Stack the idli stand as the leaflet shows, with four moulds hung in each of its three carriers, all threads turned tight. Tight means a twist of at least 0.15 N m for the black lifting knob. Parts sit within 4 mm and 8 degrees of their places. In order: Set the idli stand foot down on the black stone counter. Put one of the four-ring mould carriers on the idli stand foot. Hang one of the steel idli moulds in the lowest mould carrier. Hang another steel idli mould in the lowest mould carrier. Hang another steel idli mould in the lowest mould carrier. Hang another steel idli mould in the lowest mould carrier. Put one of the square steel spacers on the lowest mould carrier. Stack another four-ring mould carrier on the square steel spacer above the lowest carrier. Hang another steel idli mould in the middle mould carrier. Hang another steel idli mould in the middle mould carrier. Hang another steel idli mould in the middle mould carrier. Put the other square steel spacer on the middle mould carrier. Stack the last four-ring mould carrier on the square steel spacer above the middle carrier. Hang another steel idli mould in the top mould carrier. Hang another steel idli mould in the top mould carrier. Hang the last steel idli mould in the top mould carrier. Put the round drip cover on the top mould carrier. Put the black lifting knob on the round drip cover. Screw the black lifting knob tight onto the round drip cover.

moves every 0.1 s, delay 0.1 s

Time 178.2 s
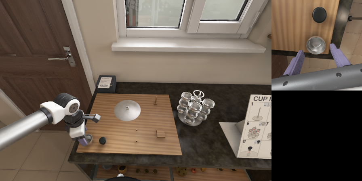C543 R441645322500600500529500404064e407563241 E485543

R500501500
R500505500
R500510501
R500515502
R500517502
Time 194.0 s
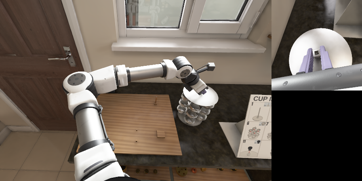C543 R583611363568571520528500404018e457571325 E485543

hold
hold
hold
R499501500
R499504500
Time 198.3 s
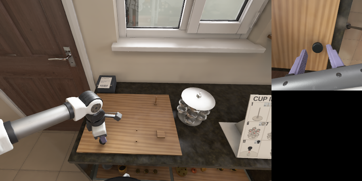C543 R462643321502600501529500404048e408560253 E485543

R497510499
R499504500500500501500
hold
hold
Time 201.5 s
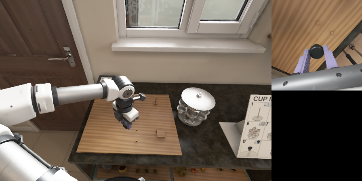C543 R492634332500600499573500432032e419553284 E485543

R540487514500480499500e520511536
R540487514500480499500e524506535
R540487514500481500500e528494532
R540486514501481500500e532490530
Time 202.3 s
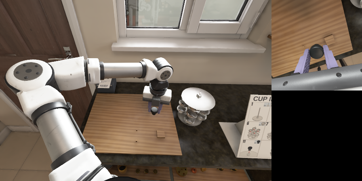C543 R524623343500600500598500481032e441552311 E485543

R539486514501481500500e536491520
R539486514501480500500e537493519
R540486514500480500500e536504520
R540486514500481499500e536507519
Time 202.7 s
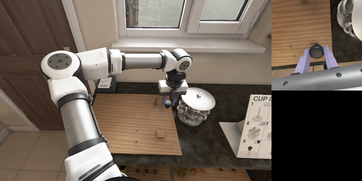C543 R540617349500600500600500509032e456551320 E485543

R540487514500481499500e537502516
R539486514501480500500e539495512
R540486514501480500500e541492509
R540486514501481500500e541493507
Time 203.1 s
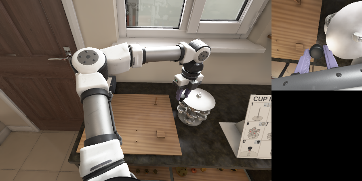C543 R557612354500600499593500536032e471552326 E485543

R539486513500482499500
R537488512500482499500
R531489511501484500500
R525491509501487500500
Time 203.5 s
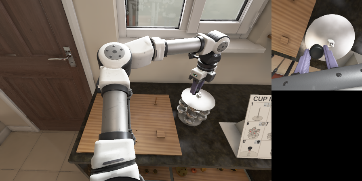C543 R573607360500600499580500559032e488549329 E485543

R517494506500492500500
R511496504500495499500
hold
hold
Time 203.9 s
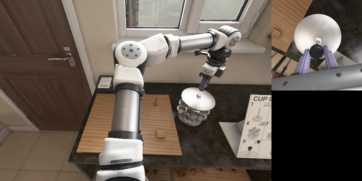C543 R580604363500600499572501570032e497549329 E485543

R500500500
hold
hold
R500502500
R500505500
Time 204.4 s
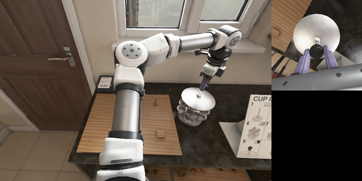C543 R581604363500600500571500570032e497549329 E485543

R500506500
R500506501
R500506500
R500506500
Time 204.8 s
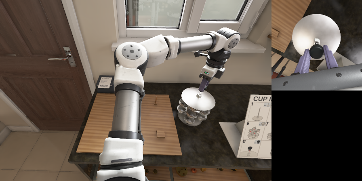C543 R581606363500600500571500570032e497550329 E485543

R500506500
R500506500
R500507500
R500506500
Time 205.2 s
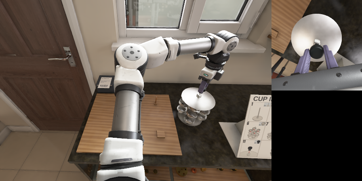C543 R581609363500600500571500570032e497551329 E485543

R500506500
R500506500
R500506500
hold
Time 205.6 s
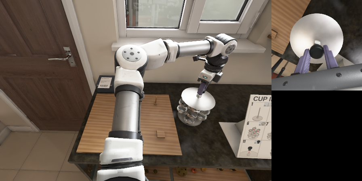C543 R581611363500600500571500570032e497552330 E485543

R500500500
hold
hold
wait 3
R500500501501507501500
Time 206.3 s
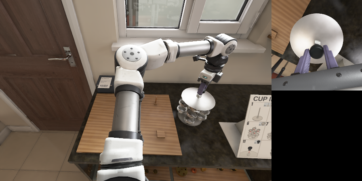C543 R581611363500600500571500570032e497552330 E485543

R500501501501517501500
R500501501501533500500
R500501501500546500500
R500501501500553501500
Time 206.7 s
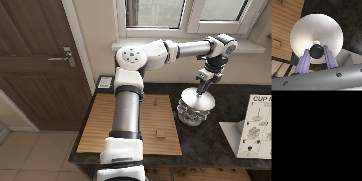C543 R581611363500600500590500544032e497553330 E485543

R501501501500554501500
R500501501500554501500
R500501501500555501500
R500501501500555501500
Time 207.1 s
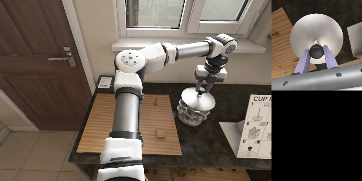C543 R581611363500600500595500470032e497556331 E485543

R501501501501555501500
R501501501501554501500
R501501501501554501500
R501501501501555501500
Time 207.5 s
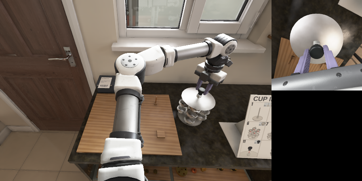C543 R581611363500600500547500412032e497559332 E485543

R501501501501555501500
R501501501501555500500
R501501500501555500500
R501501500501555500500
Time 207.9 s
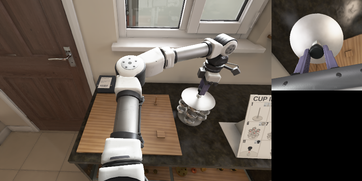C543 R581611363500600500472500404032e497561333 E485543

R501501500501554500500
R501501500500554500500
R501501500500555500500
R501501500500555500500
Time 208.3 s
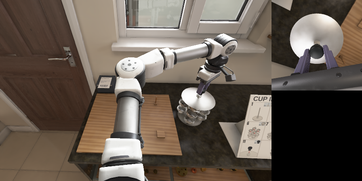C543 R581611363500600500413500450032e497563333 E485543

R501501500500555501500
R501501500500555501500
R500501500500555501500
R500501500500554501500
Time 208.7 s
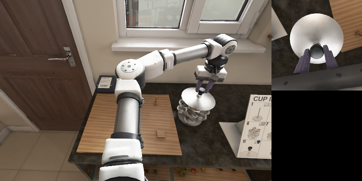C543 R581611363500600500403500525032e497565333 E485543

R500501500500552501511
R500501500500541501500
R500501500501527501500
R500501500501513501500
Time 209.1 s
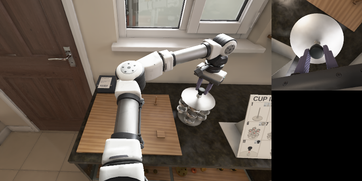C543 R581611363500600500438500578036e497566333 E485543

hold
hold
hold
hold
R500500500500492500500
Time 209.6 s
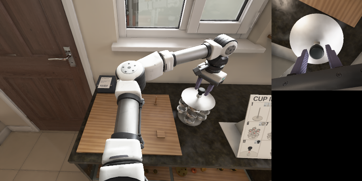C543 R581612363500600501444499583043e497566333 E485543

R500500500499482500500
R500500500499465499500
R500500500500451499500e499499500
R500500500500444500500
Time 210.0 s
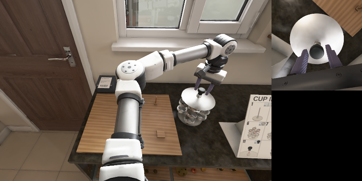C543 R581612363500600500419500559043e497566333 E485543

R500500500500443500500
R500500500500442500500
R500500500500442499500
R500500500500442499500
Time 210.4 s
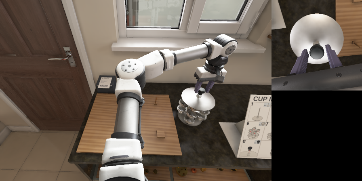C543 R581612363500600500402500482043e497565333 E485543

R500500500500442500500
R500500500500442500500e502498500
R501500500500442499500
R500500500500442499500
